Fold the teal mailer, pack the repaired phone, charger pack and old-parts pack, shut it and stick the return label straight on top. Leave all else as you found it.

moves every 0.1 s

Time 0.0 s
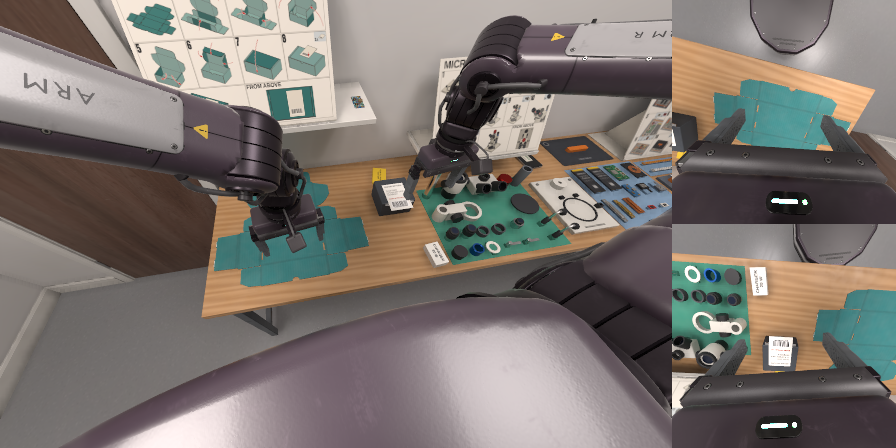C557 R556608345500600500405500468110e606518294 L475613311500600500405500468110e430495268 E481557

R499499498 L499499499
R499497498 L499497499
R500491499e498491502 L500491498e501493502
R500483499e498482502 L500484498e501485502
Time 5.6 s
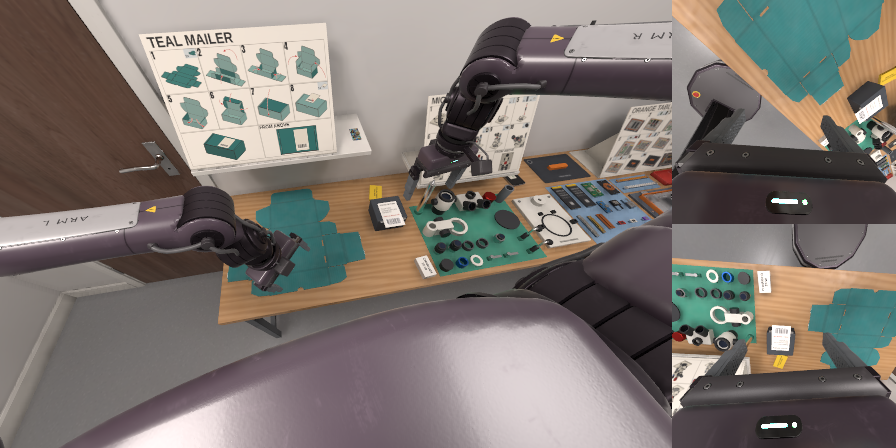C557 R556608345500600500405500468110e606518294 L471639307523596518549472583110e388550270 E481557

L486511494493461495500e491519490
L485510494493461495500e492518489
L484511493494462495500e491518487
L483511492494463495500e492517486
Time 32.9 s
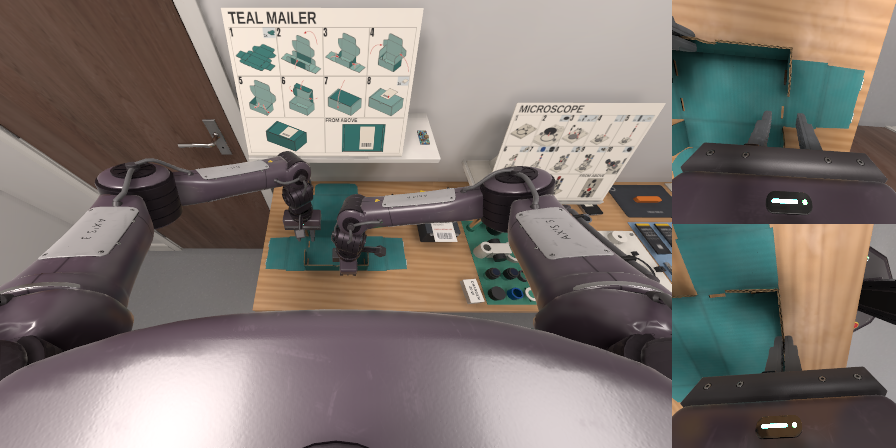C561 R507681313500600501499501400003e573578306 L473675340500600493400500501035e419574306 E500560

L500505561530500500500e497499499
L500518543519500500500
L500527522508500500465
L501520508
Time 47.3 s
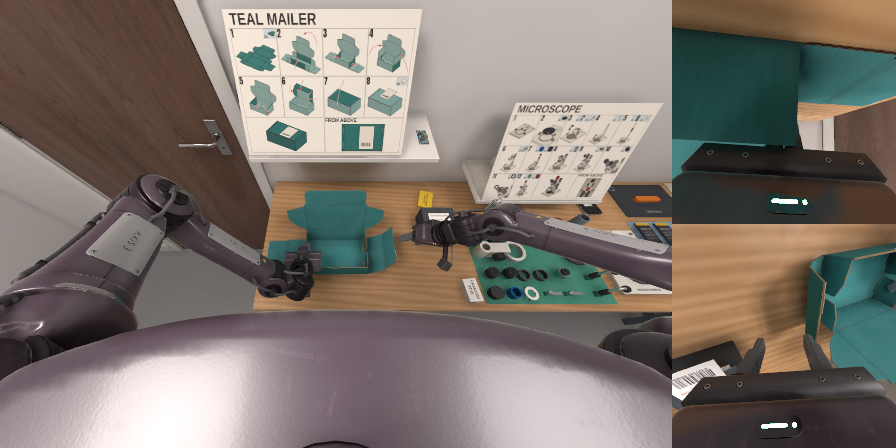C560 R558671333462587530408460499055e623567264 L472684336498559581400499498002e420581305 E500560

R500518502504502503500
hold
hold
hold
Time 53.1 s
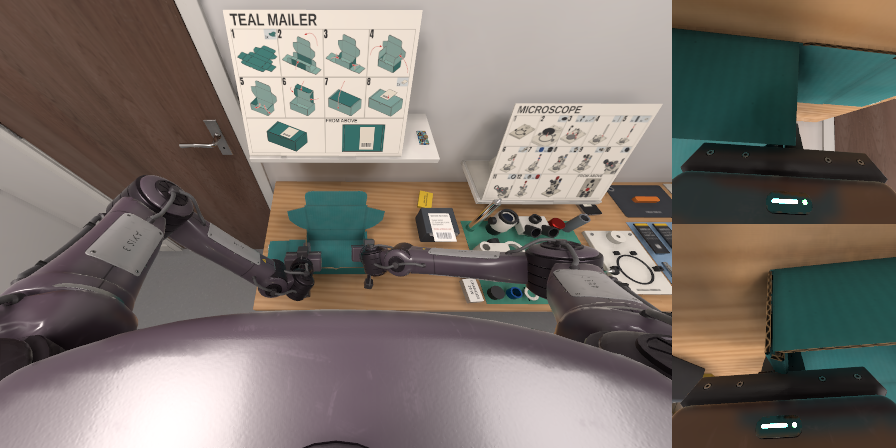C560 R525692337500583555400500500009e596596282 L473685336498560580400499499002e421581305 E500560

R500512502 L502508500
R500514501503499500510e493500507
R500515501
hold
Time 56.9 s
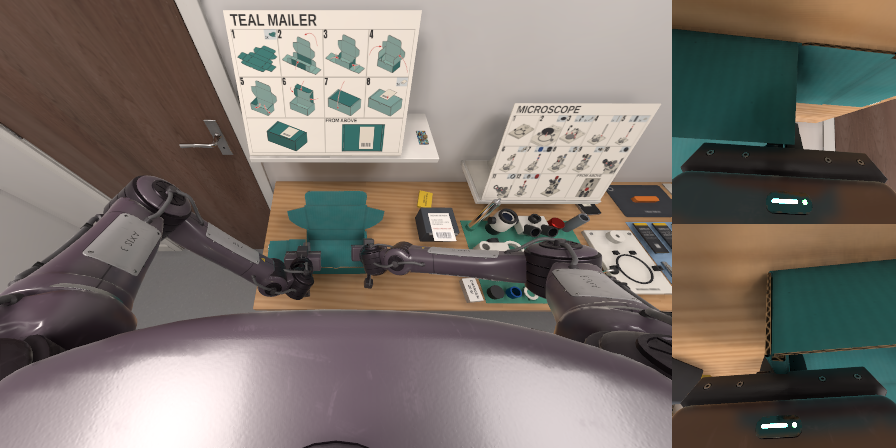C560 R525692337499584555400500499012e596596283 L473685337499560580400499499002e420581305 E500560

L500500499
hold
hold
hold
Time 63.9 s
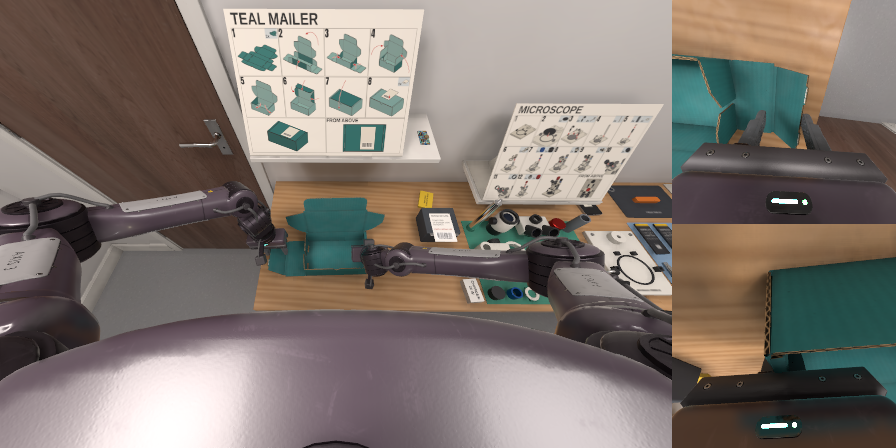C560 R525692336499583555400500498009e597596282 L449681327505600501400505498051e393575290 E500560

L521490500
L498497499500500498500
L474506499500500497500e484494487
L466517498500500495500e482496483
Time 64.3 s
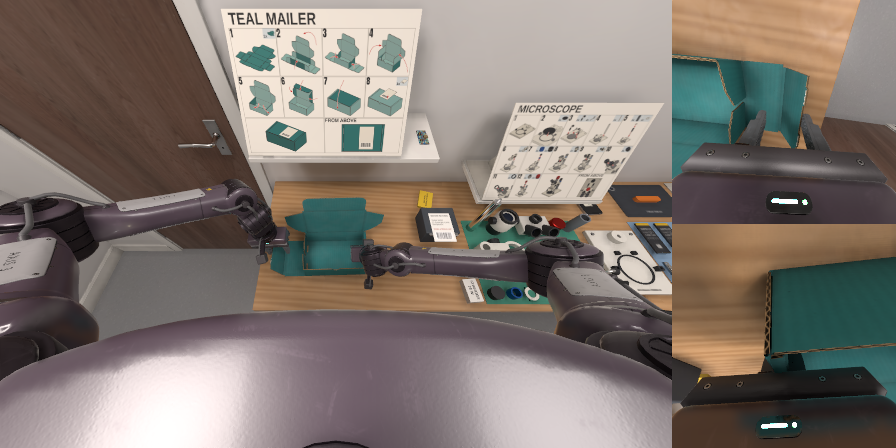C560 R524692336498583555400500498009e596596282 L451679327507600501400507498051e390574288 E500560

L471525499500500493500
L483528499500500494500
L495524499500500496500
L505513499
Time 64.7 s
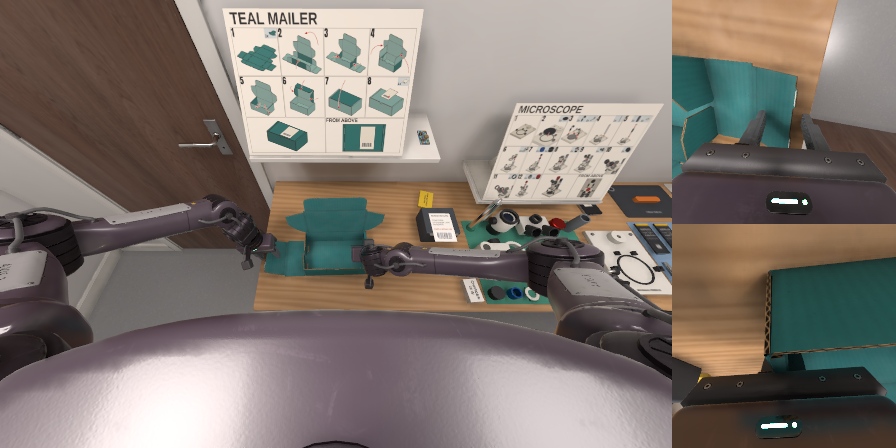C560 R525692336499583555400500498009e597596282 L441690327516599500401516498050e388577283 E500560

L510502500501500499496
L511492500501500501500
L509485500500500504486
L509483501500500505500
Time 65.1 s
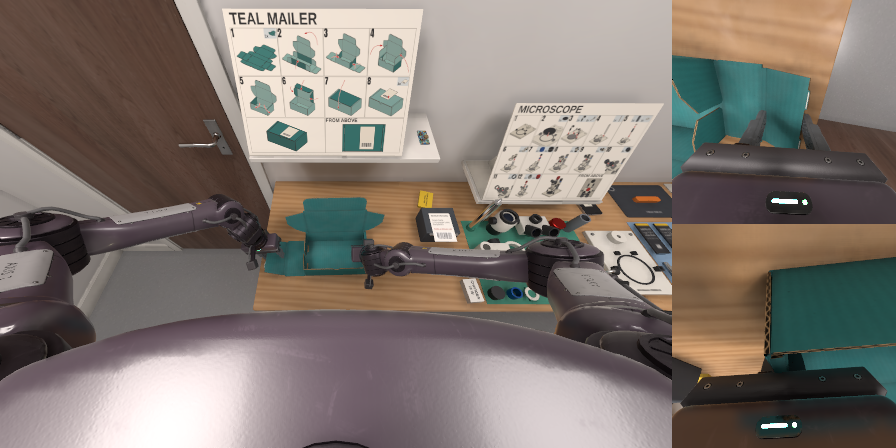C560 R525692336499583555400500498009e597596282 L444689327514599501401514498044e389577285 E500560

L513485500500500505480
L516488500500500506500
L516491500499500507490
L515494500499500507500
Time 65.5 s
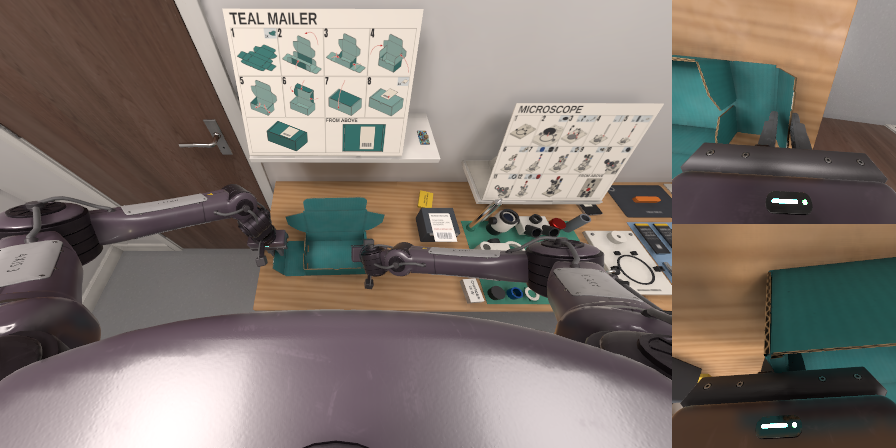C560 R525692336499583555400500498009e597596282 L450683327505600500400505498015e393577290 E500560

L512497500500500505500e516500514
L507499500500500503500
hold
hold
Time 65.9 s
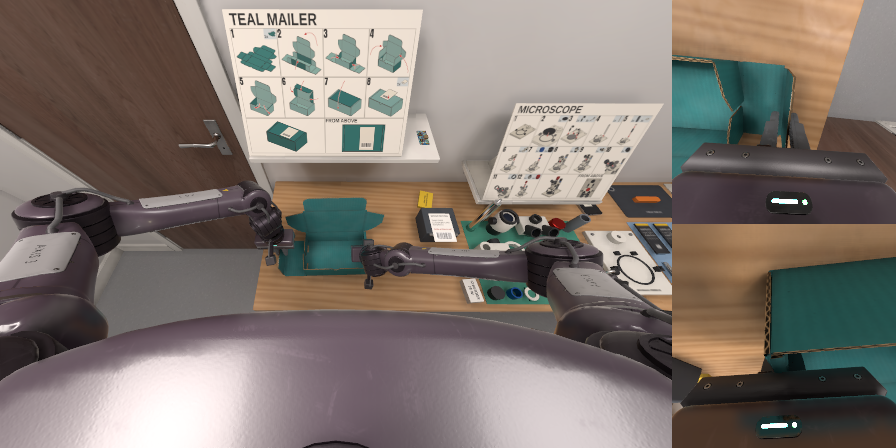C560 R524692336499583555400500498009e596596282 L453682327500600500400500498015e397577293 E500560

L500500499500500500486
hold
hold
L501500500
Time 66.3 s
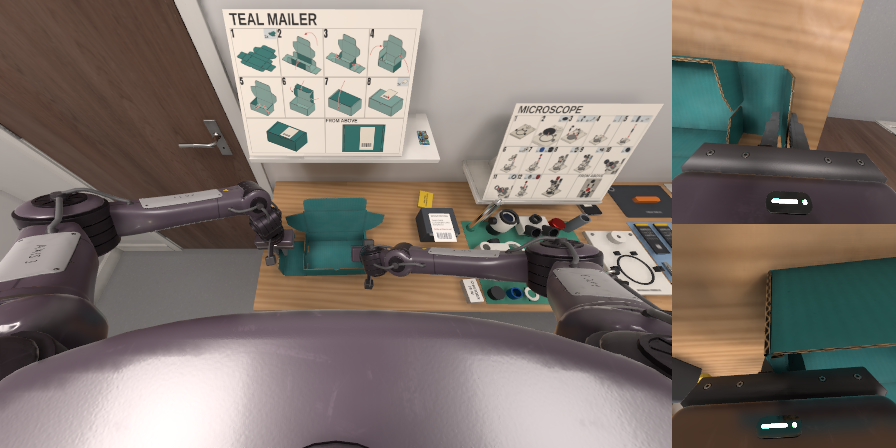C560 R525692336499583555400500498009e596596282 L453682327500600500400500498013e397577293 E500560

hold
hold
hold
hold
L503493500
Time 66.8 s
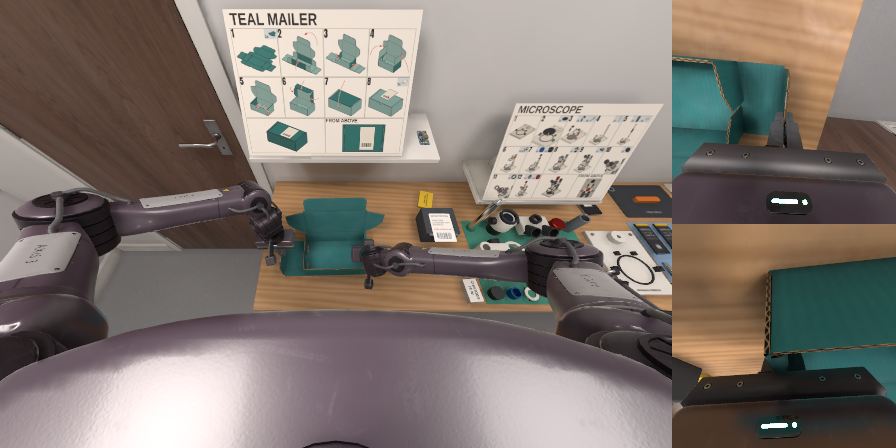C560 R525692336499583555400500498009e596596282 L453682327500600500400500498002e398577293 E500560

L505484500
L512475500
L519471500
L527472500
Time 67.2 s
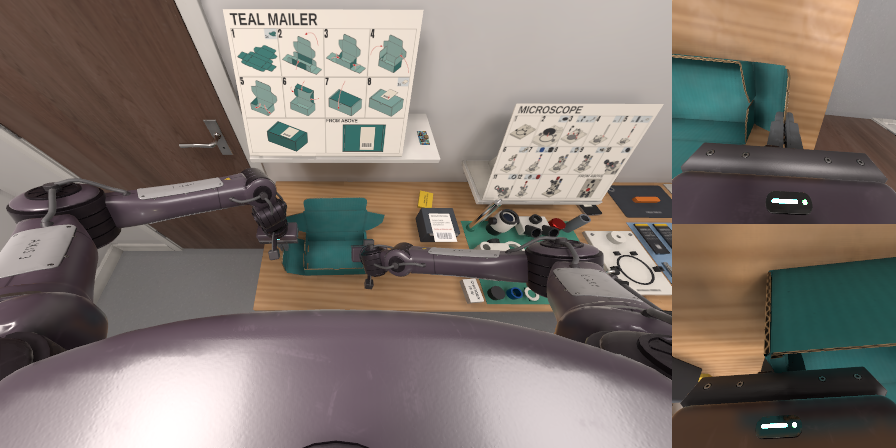C560 R525692336499583555400500498009e597596282 L458671327498600500400498498002e399574295 E500560

L533477500
L535485500
L532493500500500497540e519500512
L523499500500500498540
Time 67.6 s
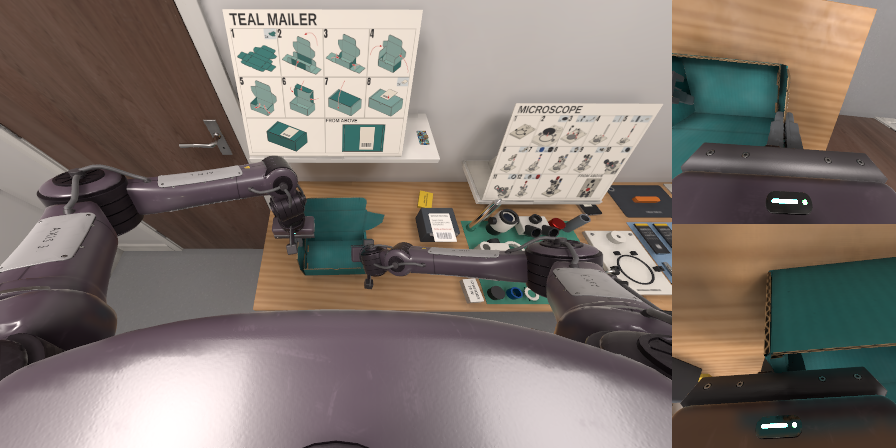C560 R525692336499583555400500498009e596596283 L469665328498600500400498498002e406573301 E500560

L512501499500500498540
L505500499500500498540
L502498499501500498540
L493495500503500495540
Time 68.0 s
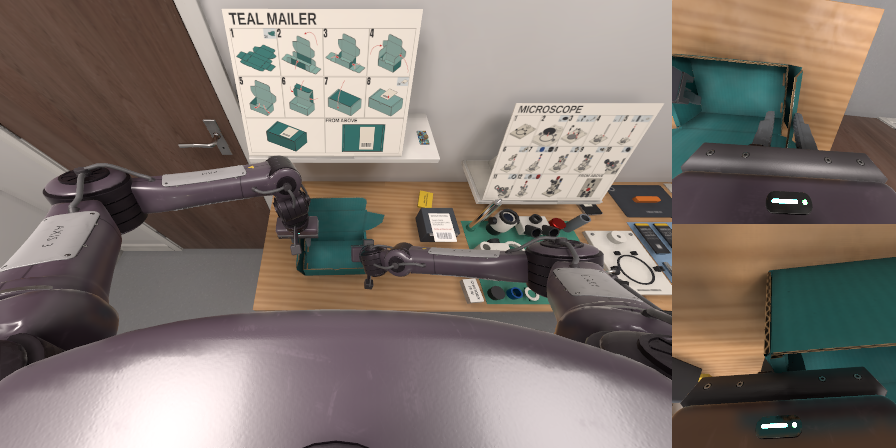C560 R524692336499583555400500498009e596596282 L472664327500600501400500498028e408573302 E500560

L482492501505499491528
L469492501507499488500
L461494502510499486500
L456501502511498485500
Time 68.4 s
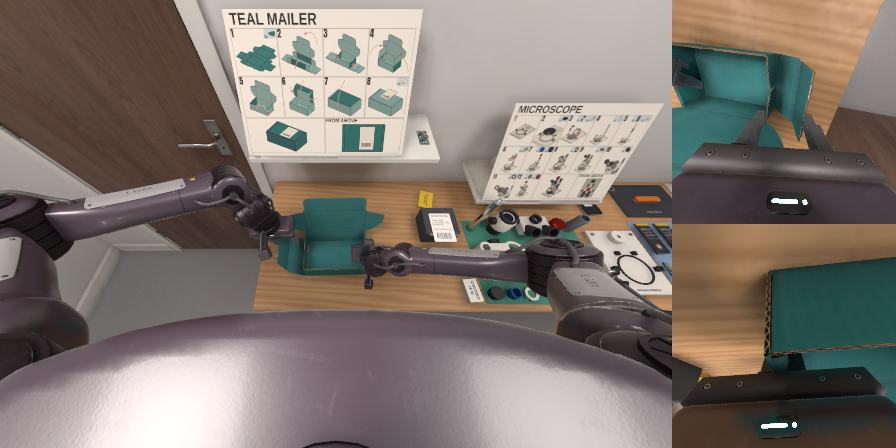C560 R525692336499583555400500498009e596596282 L458661328519597514402520498056e387570286 E500560

L454509502511497486500
L455516504511497487500
L461522504511497488500
L476527504510497490500
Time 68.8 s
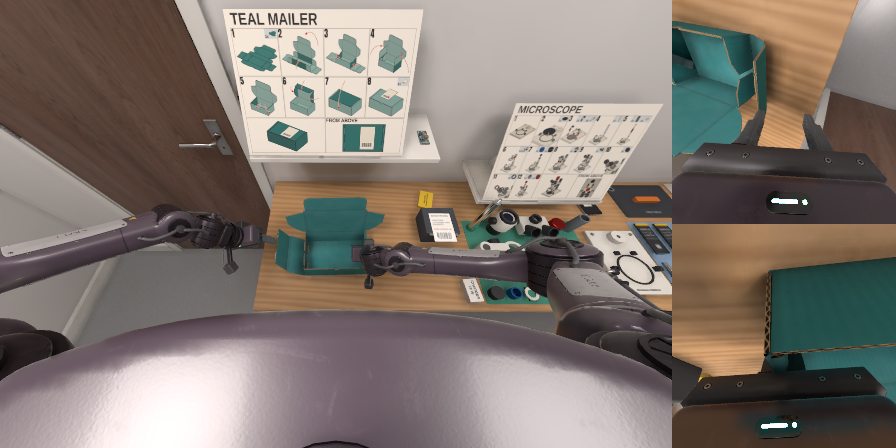C560 R525692336499583555400500498009e597596283 L440670330536588530408538498056e373566264 E500560

L491528503507497494500
L500517502504498497500e503506504
L502506500
hold
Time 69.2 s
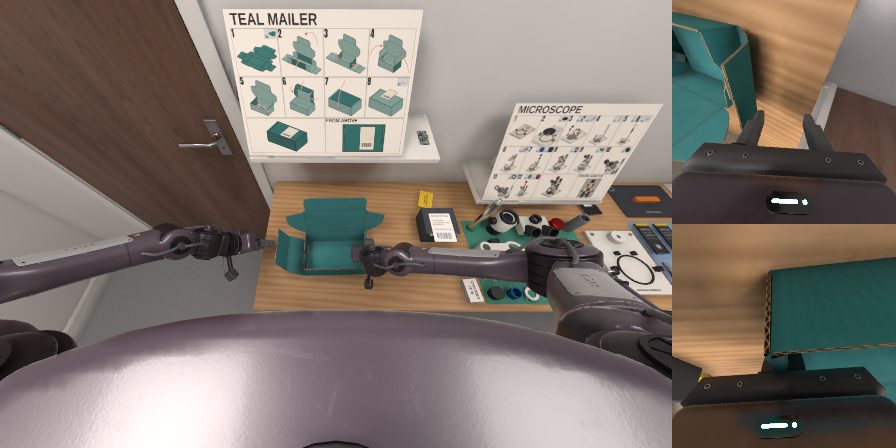C560 R525692336499583555400500498009e596596282 L439676331539585535409542498056e373568262 E500560

L501500499
hold
hold
L502499500
hold
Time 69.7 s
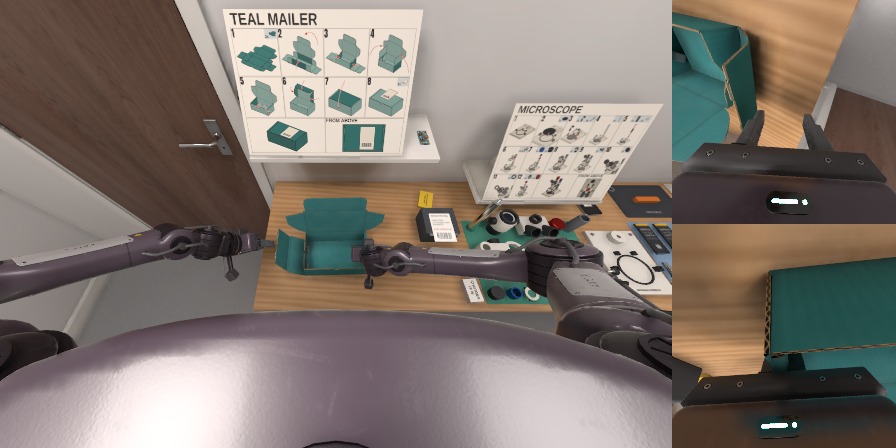C560 R525692336499583555400500498009e596596282 L439676331539585535409542498056e373568262 E500560

hold
hold
L516501502504498497500
L532502504509496495500
L541499504511494494500
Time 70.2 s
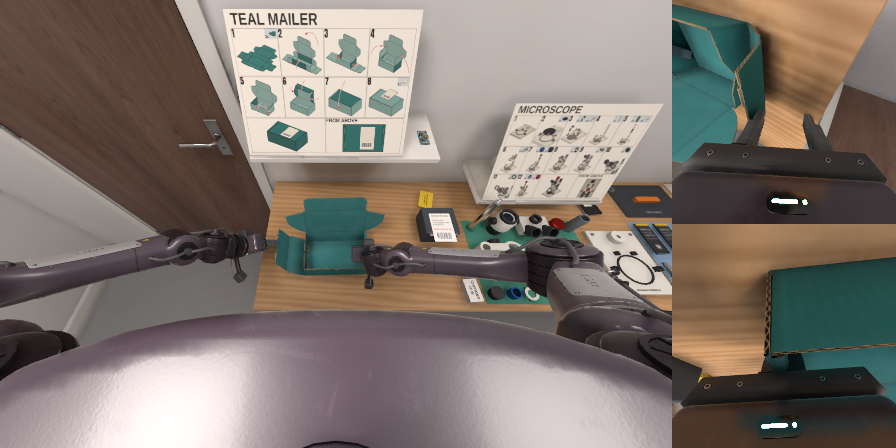C560 R525692336499583555400500498009e597596282 L446676332541581542411546498056e374571263 E500560

L545495505512493494500
L547498505511494495500
L548502505508496497497e520527518
L545506504504498501500
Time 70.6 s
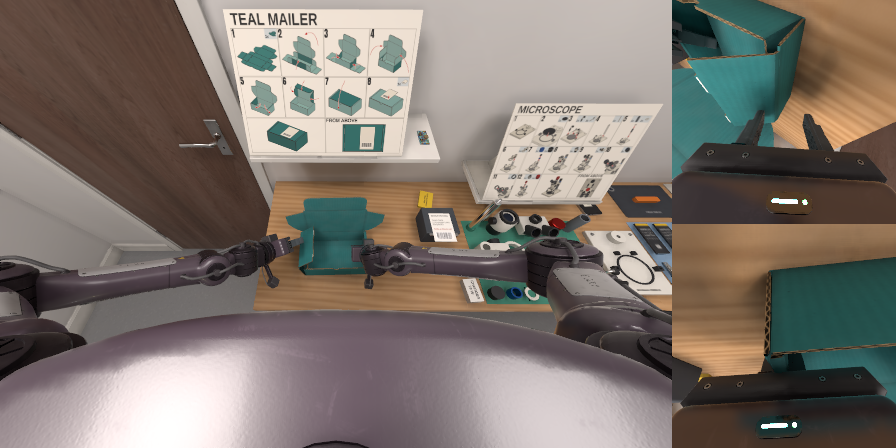C560 R525692336499583555400500498009e596596283 L466676334543570557415553498056e380582268 E500560

L540507502501499505495
L526507500500500511500
L509507499500500516497
L503506499499501517500
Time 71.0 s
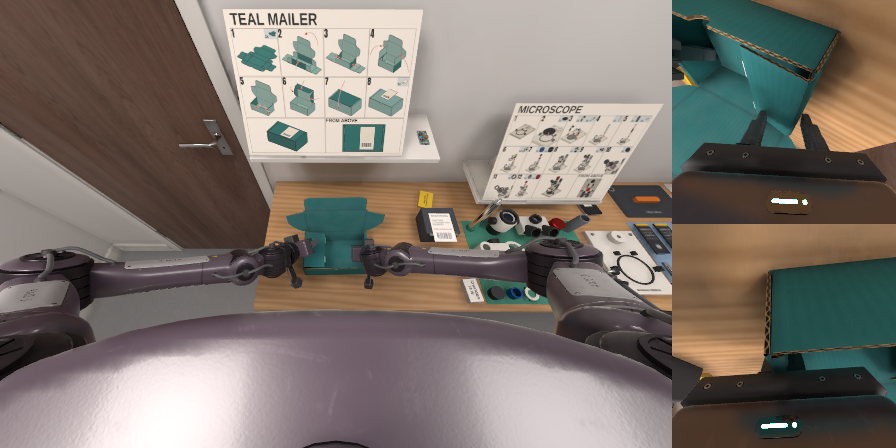C560 R525692336500583555400500499009e596596283 L476678335530575559408539498048e389589275 E500560

L503507499499501517494e516507516
L501508499499501517500e517507515
L501509499499501516490
L499511499499501515500
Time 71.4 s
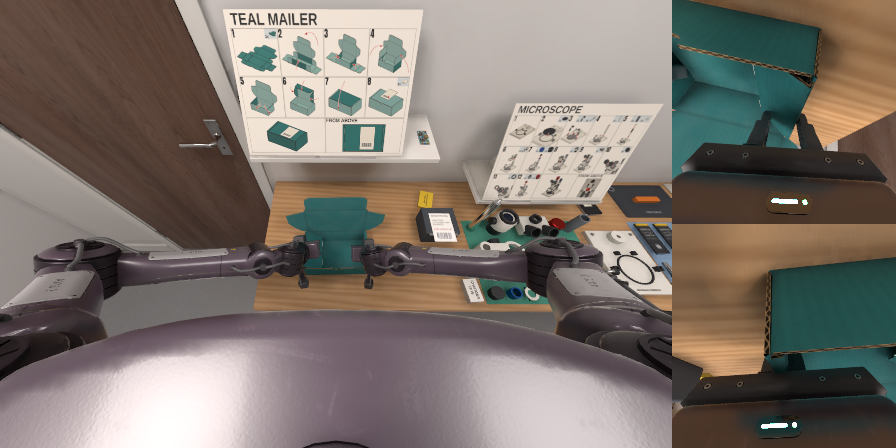C560 R525692336500583555400500499009e596596283 L476680335511580558401516497037e395592280 E500560

L500512499499501513490
L497512499499501508487
L498512499499501502490
L497514499499501499490
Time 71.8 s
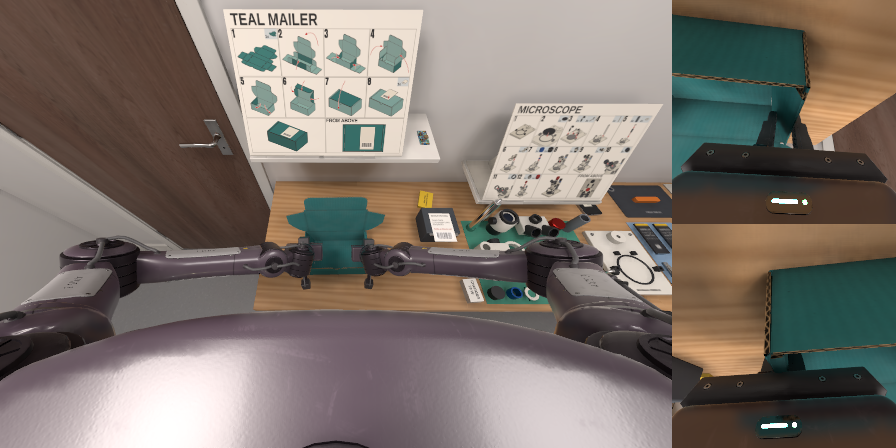C560 R525692336500583555400500499009e596596283 L474683335498581558400499498021e399595282 E500560

L496518500
L498520500499500500495
L498519500e508504504
L500516499
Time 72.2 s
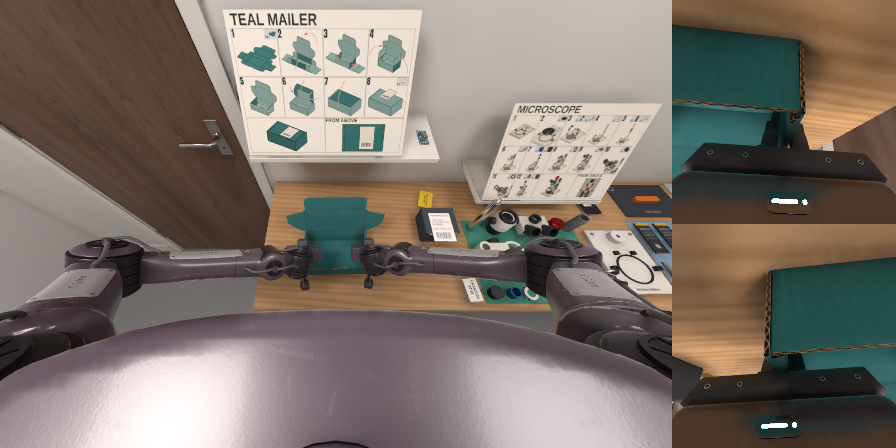C560 R525692337499583555400500499009e596596283 L473688336499581558400500498013e400595283 E500560

L500514499499500500496
L500510499499500500496
L501510499
L501512499
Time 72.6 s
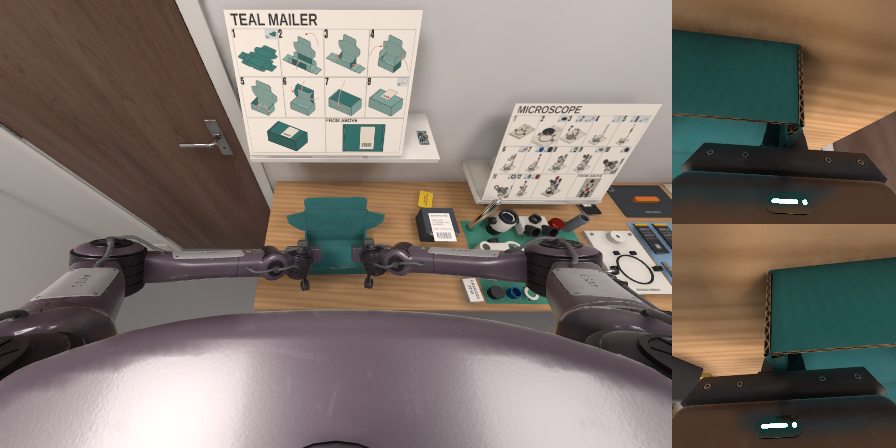C560 R525692337500583555400500499009e596596283 L473690336499581558400500498011e401596284 E500560

L501515499499500500497
L501517499500501500506
L501519499
L501520500
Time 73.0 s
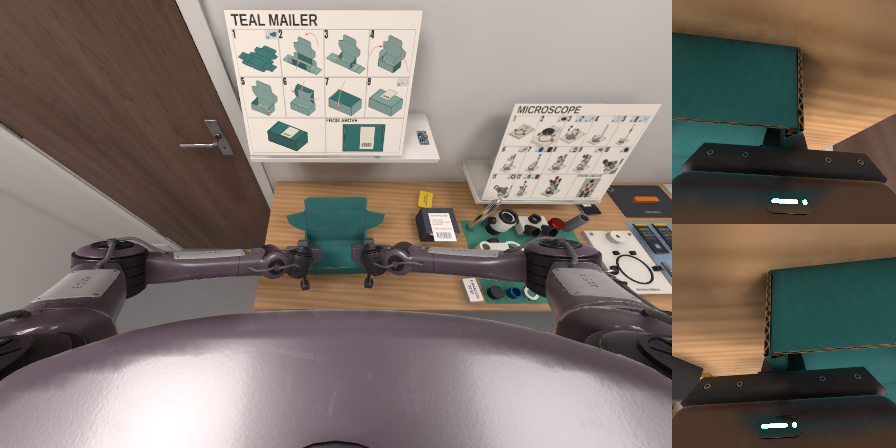C560 R525692337500583555400500499009e596596284 L473691336499582557400500497010e402596284 E500560

L501521500
hold
L501520500502500500500
hold
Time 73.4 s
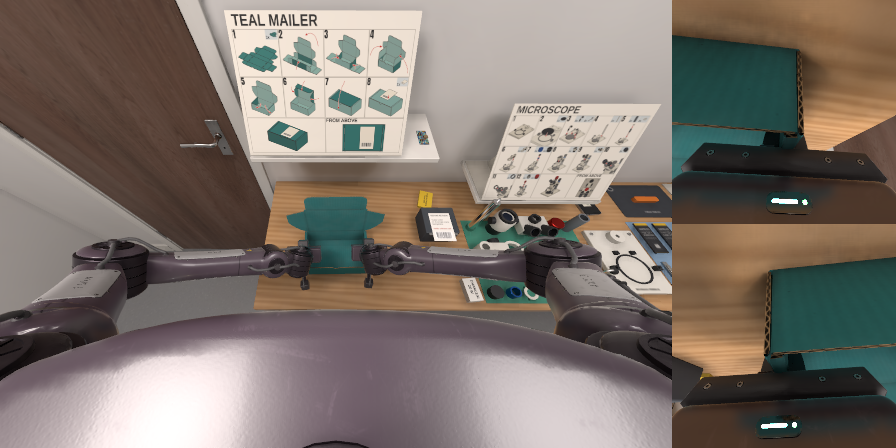C560 R525692338500583555400500499009e596596284 L473692336499583556400500498010e402597284 E500560

hold
L501519500
R500506501503500500525 L501519500503500500524
hold
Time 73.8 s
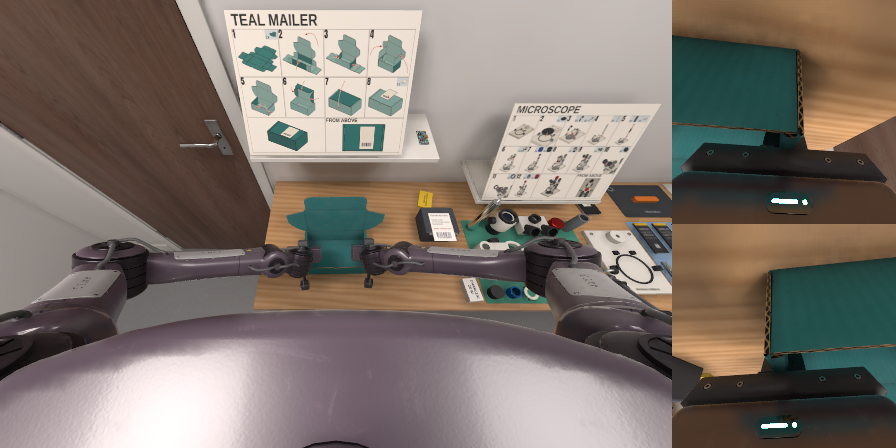C560 R525692338500583555400500499009e596596284 L473692336499583556400500498010e402597284 E500560

hold
hold
hold
hold
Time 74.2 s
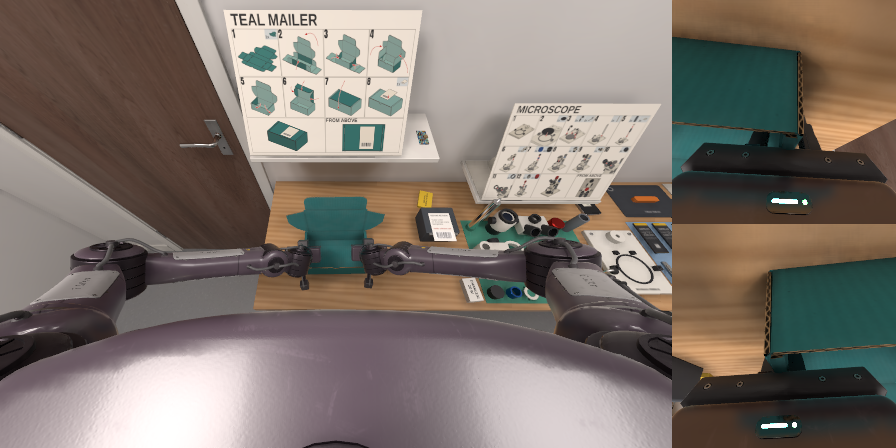C560 R525692337500583555400500499009e596596284 L473692336500584555400501499034e401597283 E500560

hold
hold
hold
hold
hold
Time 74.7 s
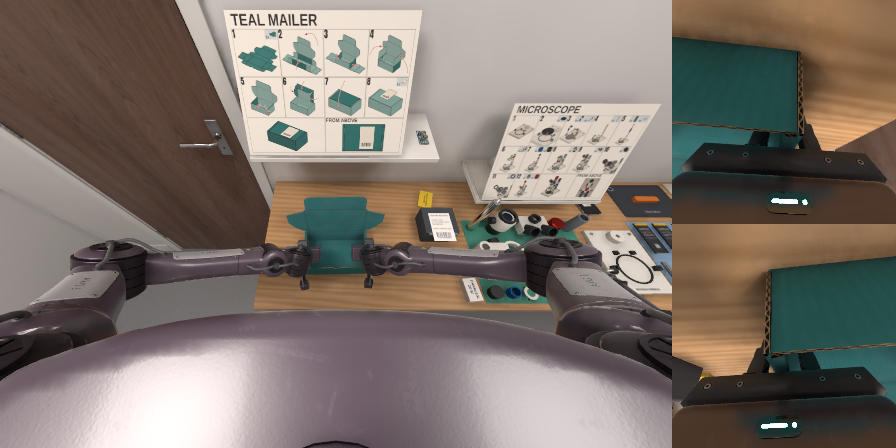C560 R525692338499583556400500499034e596596284 L473692336501584555400502499034e401597283 E500560

R501497500 L500507500
R501482498 L500492499
R502463498e515486498 L499470497504499501500e489488501
R504448495501500500512e520485493 L497449494e481483496
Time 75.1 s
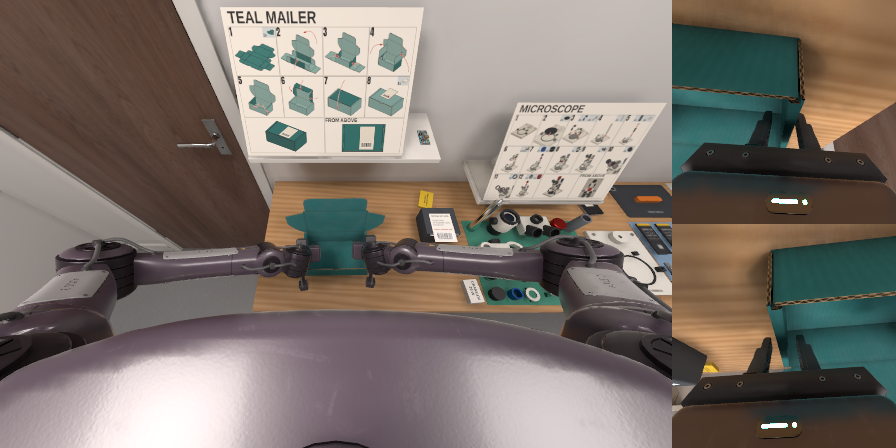C561 R525683335499582557400500499034e600593280 L473686333500583555400501498034e398594279 E500560

R514448494497500500500e523489483 L485446490500500499500e473485482
R528456496493499500525e522491479 L472452487495500498503e469486472
R538463499490498499500e520488484 L463457487492501497500e470482472
R545467500488498499535e517482490 L459461487491501496504e472474477
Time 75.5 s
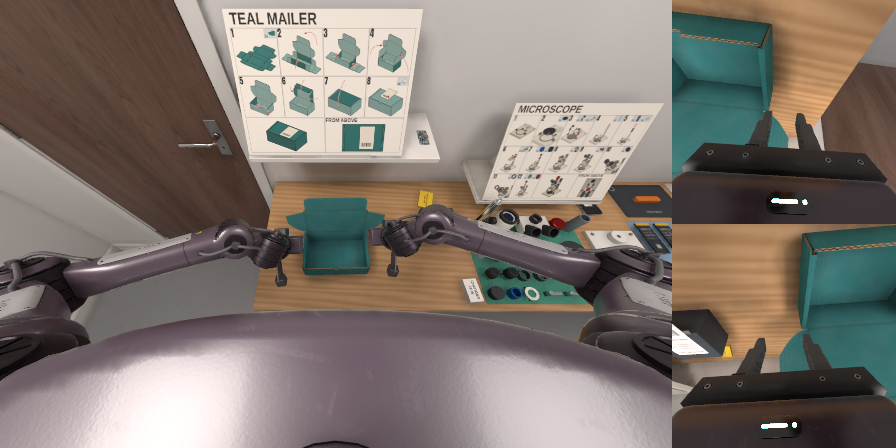C560 R537661334498588547400500496060e610588274 L461662329504587549400505499034e385587271 E500560

R547468500486499499500e516477496 L458462487490501496500
R547467499486499499519 L458461486489501497505
R547466498487499499500e515470498 L457460484489500497500
R546466497487499499508e514463501 L457461483489500497500
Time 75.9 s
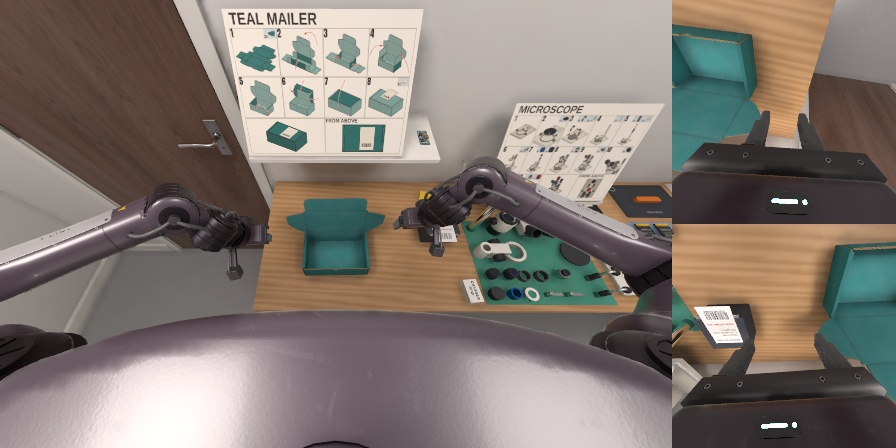C561 R557646334498595530400500493093e618576270 L443645322510593535401511499040e374571261 E500560

R540470497488499499500e511464502 L462465484491501497500
R533476498490499499500e507471501 L469472487492501497500
R521485498493500499500e503483502 L481483492
R508494499497500500500 L492493497498500500500
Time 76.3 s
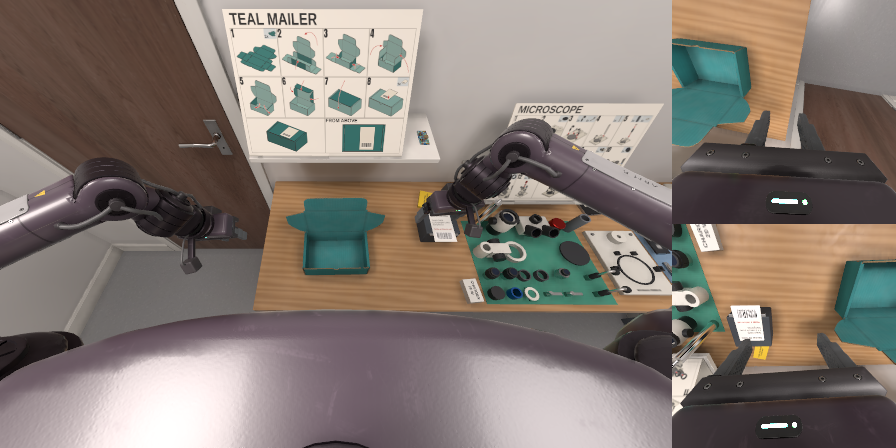C560 R569637334499598518400500492094e622563271 L432635318513595527401514499040e369558251 E500560

hold
hold
hold
R500500498
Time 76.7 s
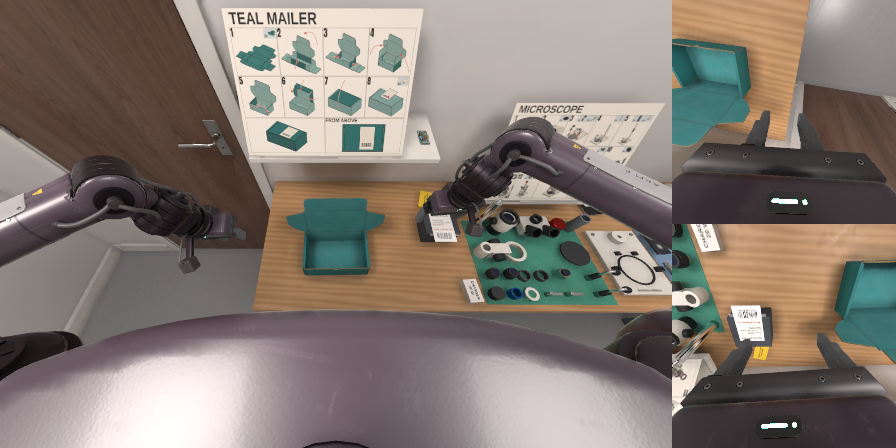C561 R569637334498598517400500492094e622563270 L432634318513596526401514499040e368558251 E500560

hold
R501500497 L499501497
hold
R501500498 L499500498
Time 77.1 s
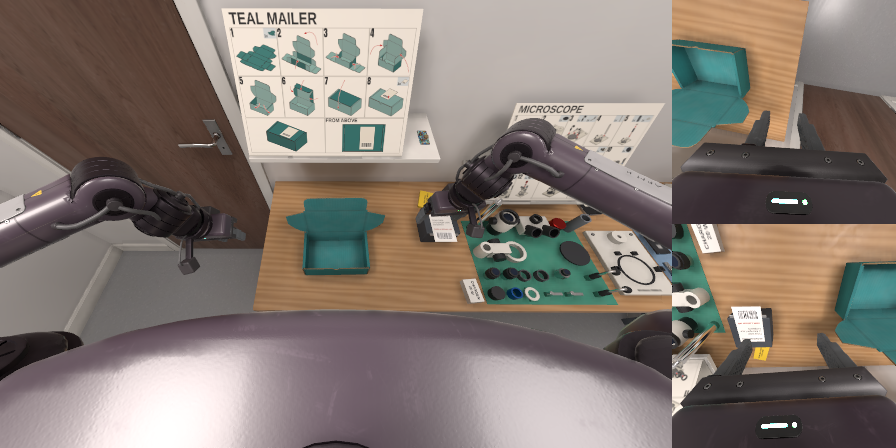C561 R569637333498598518400500492094e622562270 L432635318513596526401514499040e368558251 E500560

hold
hold
hold
B500498500
B500494500
